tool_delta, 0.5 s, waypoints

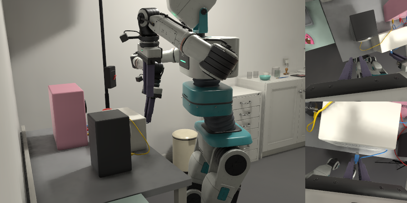R -38 418 1394, -19 98 -9, -43 0 90, 16. L -21 209 1042, -4 99 13, -30 -14 94, 26. Base. Camera 520, -1 23 97, 100 3 0

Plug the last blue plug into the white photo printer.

R491458552500500500484 L500500500 B500500500
